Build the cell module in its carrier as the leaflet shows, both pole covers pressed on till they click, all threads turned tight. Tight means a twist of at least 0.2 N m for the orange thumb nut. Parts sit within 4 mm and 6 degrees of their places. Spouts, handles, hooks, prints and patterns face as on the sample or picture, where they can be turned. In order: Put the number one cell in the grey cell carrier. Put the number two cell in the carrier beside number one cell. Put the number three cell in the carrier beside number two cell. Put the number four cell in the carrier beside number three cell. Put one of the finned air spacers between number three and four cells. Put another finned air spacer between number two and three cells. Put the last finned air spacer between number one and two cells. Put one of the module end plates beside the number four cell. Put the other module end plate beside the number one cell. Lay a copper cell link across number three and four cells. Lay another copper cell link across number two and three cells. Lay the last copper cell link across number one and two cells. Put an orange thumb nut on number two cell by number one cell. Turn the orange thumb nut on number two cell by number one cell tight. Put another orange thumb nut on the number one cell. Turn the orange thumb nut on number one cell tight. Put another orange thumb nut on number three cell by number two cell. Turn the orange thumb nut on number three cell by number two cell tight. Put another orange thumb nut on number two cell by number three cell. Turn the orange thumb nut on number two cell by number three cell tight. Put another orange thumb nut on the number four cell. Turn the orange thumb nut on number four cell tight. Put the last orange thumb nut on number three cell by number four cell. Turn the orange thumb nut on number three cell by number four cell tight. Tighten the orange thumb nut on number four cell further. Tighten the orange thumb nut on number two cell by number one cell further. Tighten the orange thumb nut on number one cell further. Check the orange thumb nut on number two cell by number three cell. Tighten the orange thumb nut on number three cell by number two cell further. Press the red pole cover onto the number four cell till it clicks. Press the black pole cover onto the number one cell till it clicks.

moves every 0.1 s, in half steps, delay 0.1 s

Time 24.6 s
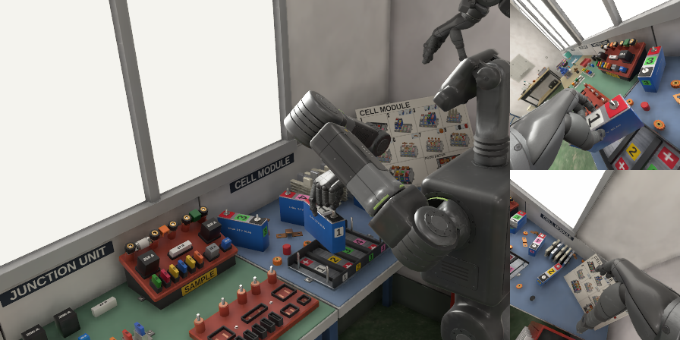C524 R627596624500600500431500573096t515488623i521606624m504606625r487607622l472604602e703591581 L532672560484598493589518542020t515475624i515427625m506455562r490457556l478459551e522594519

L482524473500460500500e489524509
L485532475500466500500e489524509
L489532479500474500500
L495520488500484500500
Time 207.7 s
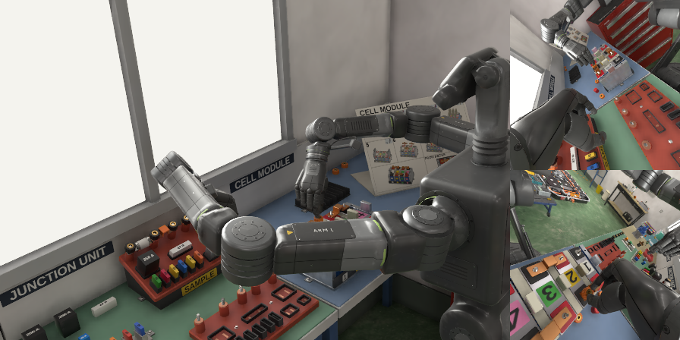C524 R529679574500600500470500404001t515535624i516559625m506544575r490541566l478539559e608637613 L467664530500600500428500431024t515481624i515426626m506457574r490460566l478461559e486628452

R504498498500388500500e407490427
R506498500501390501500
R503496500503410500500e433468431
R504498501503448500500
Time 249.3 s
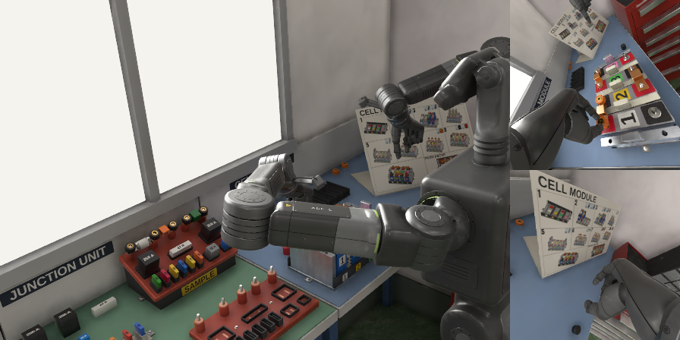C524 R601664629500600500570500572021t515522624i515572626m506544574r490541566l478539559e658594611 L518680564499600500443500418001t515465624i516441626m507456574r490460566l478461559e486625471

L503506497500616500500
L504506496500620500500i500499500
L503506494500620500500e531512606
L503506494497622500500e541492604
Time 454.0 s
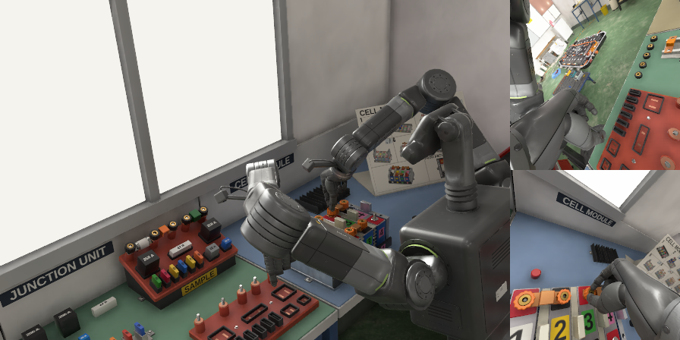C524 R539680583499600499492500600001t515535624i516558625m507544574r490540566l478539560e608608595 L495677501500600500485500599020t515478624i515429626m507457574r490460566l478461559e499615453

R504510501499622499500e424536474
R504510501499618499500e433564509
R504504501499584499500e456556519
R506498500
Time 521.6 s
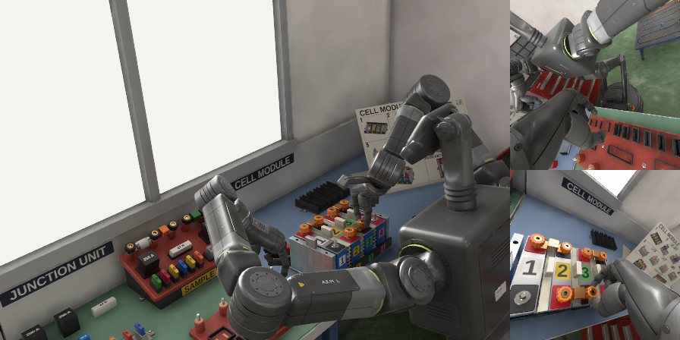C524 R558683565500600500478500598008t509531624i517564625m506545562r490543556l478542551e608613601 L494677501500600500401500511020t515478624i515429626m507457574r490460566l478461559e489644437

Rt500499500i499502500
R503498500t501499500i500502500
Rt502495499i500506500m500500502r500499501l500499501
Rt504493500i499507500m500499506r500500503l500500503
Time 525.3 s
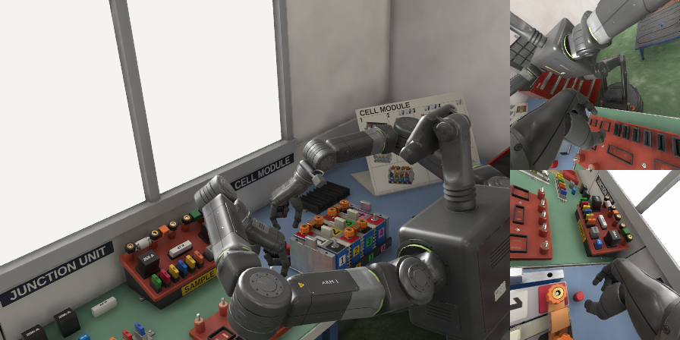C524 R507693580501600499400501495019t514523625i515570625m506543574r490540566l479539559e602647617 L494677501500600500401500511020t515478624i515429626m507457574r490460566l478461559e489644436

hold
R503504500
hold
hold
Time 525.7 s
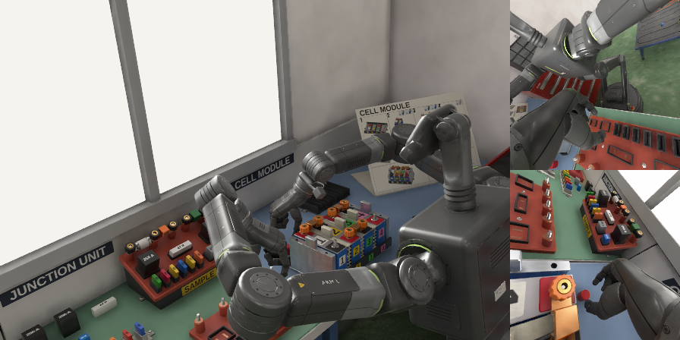C524 R506700580500600500400501492019t514523625i515570625m506543574r490540566l479539559e601653618 L494677501500600500401500511020t515478624i515429626m507457574r490460566l478461559e489644436

R501518501t501498500i500502500
R503538503
R503548503
R503538500t500499500
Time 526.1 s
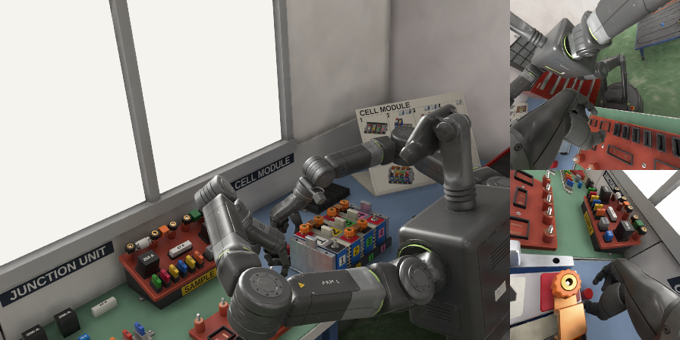C524 R506705580501600500400501493021t515521625i515572625m506543574r490540566l479539559e601655618 L494677501500600500401500511020t515478624i515429626m507457574r490460566l478461559e489644436

R503522500499500501500
hold
hold
hold
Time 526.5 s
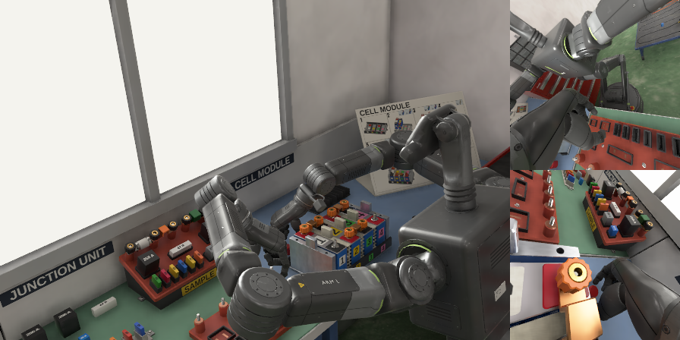C524 R506709580500600500400500493022t515521625i515572625m506543574r490540566l479539559e601658619 L494677501500600500401500511020t515478624i515429626m507457574r490460566l478461559e489644436

Rt500504500i500498500
Rt500506500i500496500
hold
Rt500505500i500496500
Rt500505500i500496500
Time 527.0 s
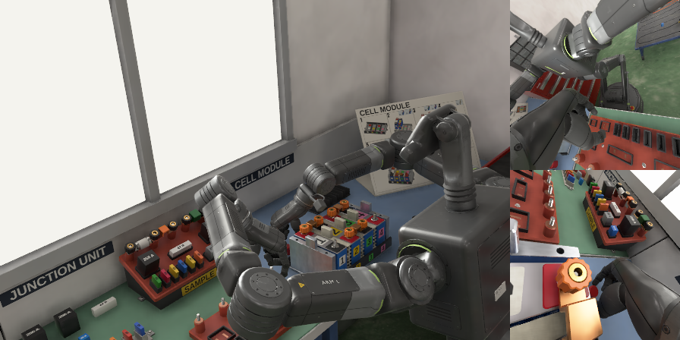C524 R506709580500600500400500493015t515526625i515569625m506543574r490540566l479539559e601658619 L494677501500600500401500511020t515478624i515429626m507457574r490460566l478461559e489644436

Rt500505500i500496500
Rt500504500i500496500
Rt500501500i499500500
Rt500505498i500495498m500500499r500500499
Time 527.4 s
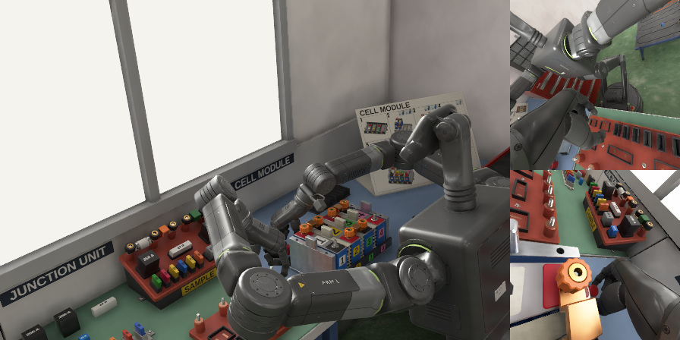C524 R506709580500600500400500493009t515530625i515566626m506543574r490540566l479539559e601658619 L494677501500600500401500511020t515478624i515429626m507457574r490460566l478461559e489644436

Rt500510497i501490497m500500497r500500497l500500498
Rt501513496i502488497l501500497
Rm500500497r500500497
Ri502489497m500500497r500500497l501501497
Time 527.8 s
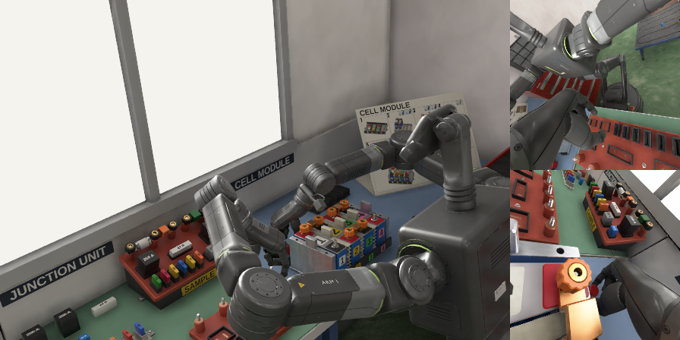C524 R506709580500600500400500493007t515532624i515565625m507543572r490540563l479539557e601658619 L494677501500600500401500511020t515478624i515429626m507457574r490460566l478461559e489644436

Rm500500497r500500497
Rm500500497r500500497l500500498
Rm500500497r500500497l500500498
R503482500e500484497
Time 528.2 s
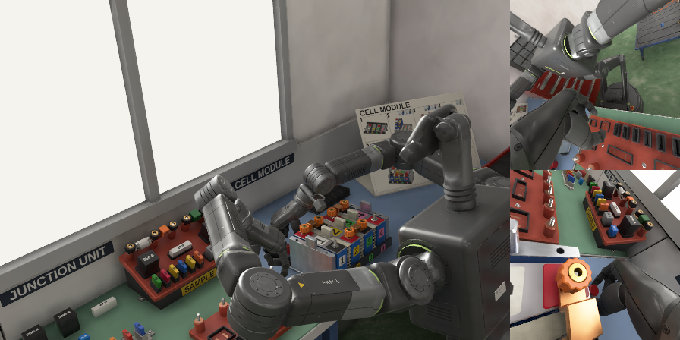C524 R506709580500600500400500493007t515532624i516565625m507544568r490540560l479539554e601658619 L494677501500600500401500511020t515478624i515429626m507457574r490460566l478461559e489644436

R504454498m500500497r500501498l500501498
R507422498
R514400499
R523386499500498500500m500501498r500501499l500501499
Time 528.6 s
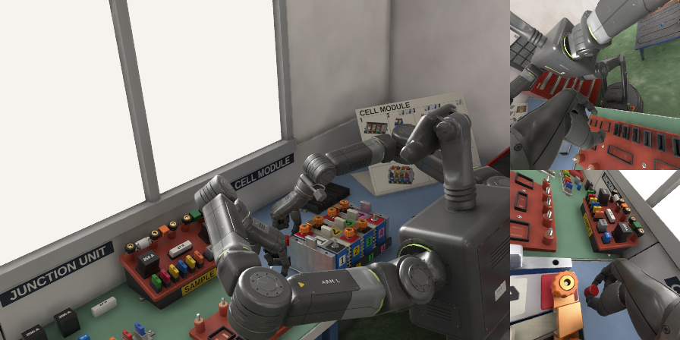C524 R507699580500600500400500493007t515532624i516565625m507544565r490540558l479540552e601654618 L494677501500600500401500511020t515478624i515429626m507457574r490460566l478461559e489644436

R534384498e524442497
R549394496500496500500e534446501
R566402495500494500500i501488497m500501499r499501499l500501499e546452506
R582416493500494500500
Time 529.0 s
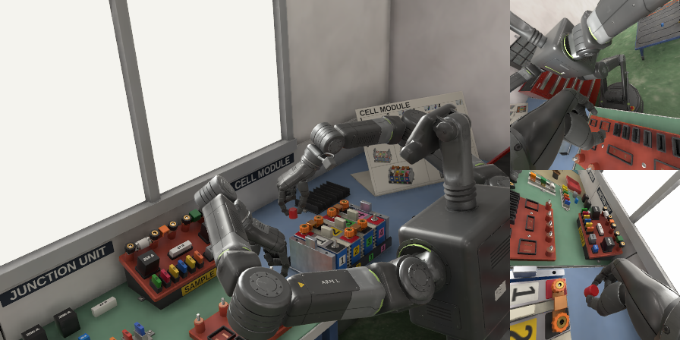C524 R514678579500600500400500491007t515532624i516565625m507545563r490541557l478541551e607643618 L494677501500600500401500511020t515478624i515429626m507457574r490460566l478461559e489644436

R595434494500494500500
R604454492500492500500
R613474491499490499500
R616492491500490497500
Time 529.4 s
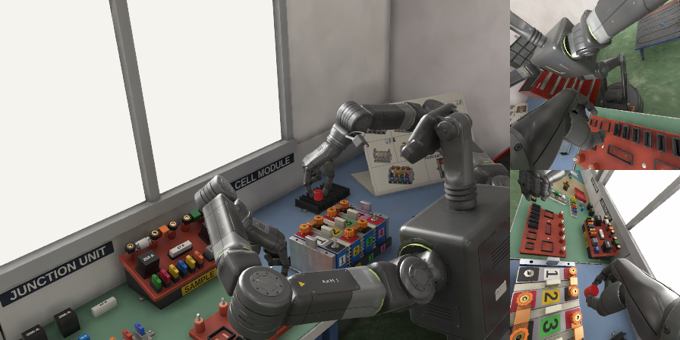C524 R533666578499600500401499486008t515532624i515565625m507545562r490542556l478542551e620638622 L494677501500600500401500511020t515478624i515429626m507457574r490460566l478461559e489644436

R618506491500492497500e596512519
R614524490499492499500e597520515
R609538490499492499500
R593550492500492500500
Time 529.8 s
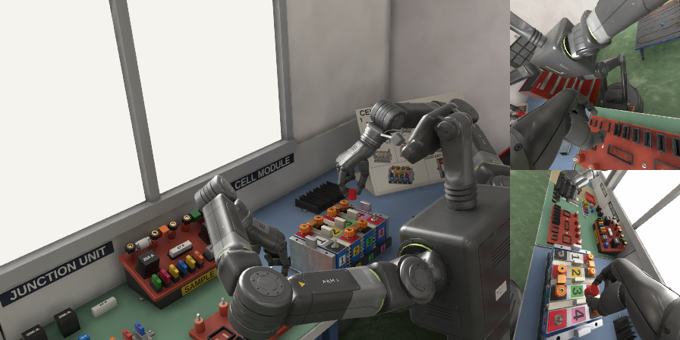C524 R556668576500600500402500480008t515532624i515565625m507545562r490542556l478542551e639640625 L494677501500600500401500511020t515478624i515429626m507457574r490460566l478461559e489644436

R568554494
R541544496499496499500
R518522498
hold
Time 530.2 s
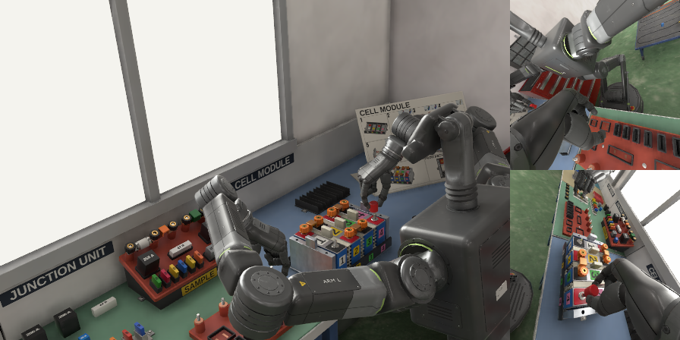C524 R568678575500600500403500476008t515532624i515565625m507545562r490542556l478542551e653647627 L494677501500600500401500511020t515478624i515429626m507457574r490460566l478461559e489644436

hold
Rt500511497i502488496r500501500
R503500500
R504506498
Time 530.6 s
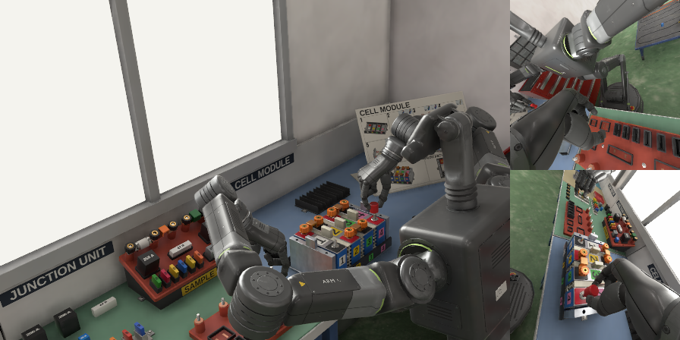C524 R568678575500600500403500476008t515532624i515564625m507545562r490542556l478542551e653648627 L494677501500600500401500511020t515478624i515429626m507457574r490460566l478461559e489644436

R506512500
R504516498
R503514500
R503508500
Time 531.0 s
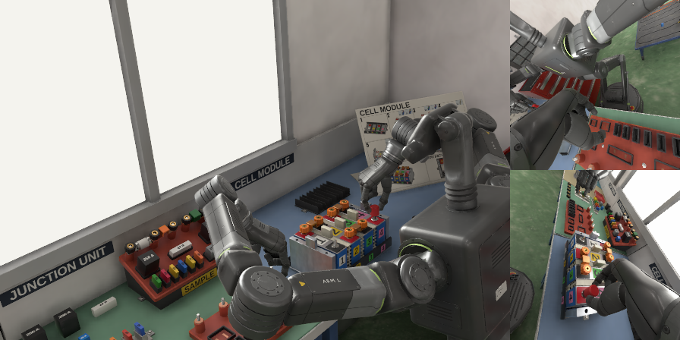C524 R568680575500600500403500476008t515532624i515564625m507545562r490543556l478542551e653649627 L494677501500600500401500511020t515478624i515429626m507457574r490460566l478461559e489644436

R503502500
hold
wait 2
R503506500t501516495i503485495m500500501l500500501
R503514500t502529488i505472488m500499502r500500501l501499501
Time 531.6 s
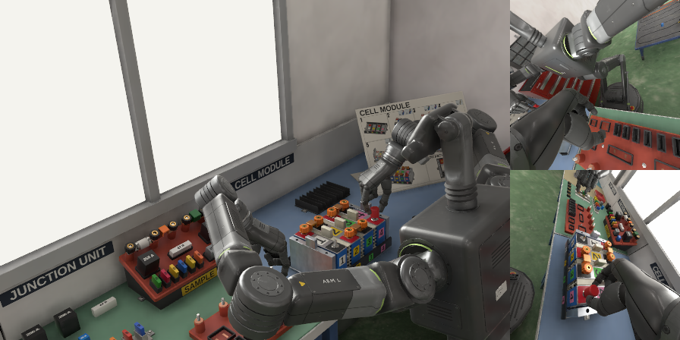C524 R568681575500600500403500476008t515532624i515564625m507545562r490543556l478542551e654650627 L494677501500600500401500511020t515478624i515429626m507457574r490460566l478461559e489644436

R503516500t505541478i508461478
R501514499m499500500
R501514499t507541478i507461478m500500499r500501499
R503518500t507540478l500501499
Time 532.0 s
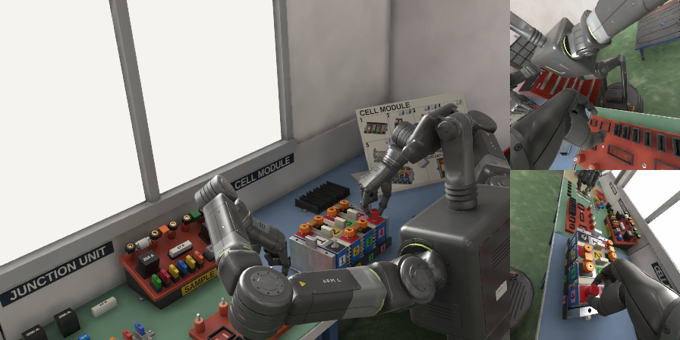C524 R568684575500600500403500476006t514533624i516563624m506545564r490542557l479541552e654651627 L494677501500600500401500511020t515478624i515429626m507457574r490460566l478461559e489644436

Rm500500499
hold
hold
R500506500
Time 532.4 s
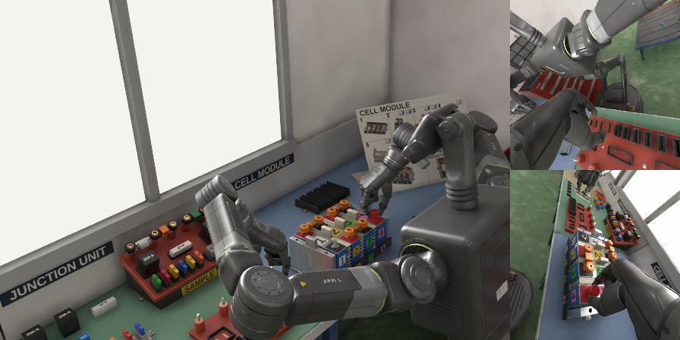C524 R568684575499600500403499476005t514533623i515563624m506545563r490543556l478542551e654651627 L494677501500600500401500511020t515478624i515429626m507457574r490460566l478461559e489644436

R500500500
R500498500
hold
hold
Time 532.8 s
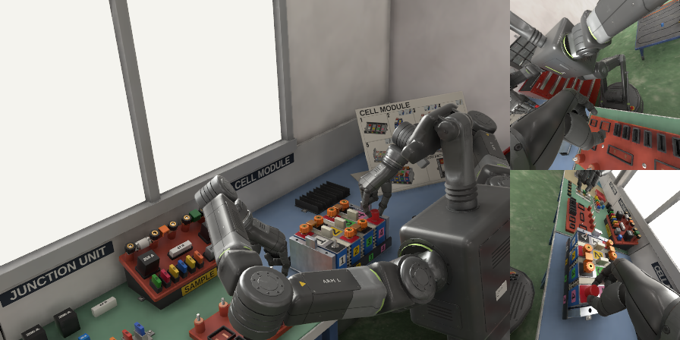C524 R568684575500600500403500476006t514533624i515563624m506545562r490543556l478542551e654651627 L494677501500600500401500511020t515478624i515429626m507457574r490460566l478461559e489644436

R501498499
R500496500
hold
hold
R501494499
hold
hold
hold
R501498499
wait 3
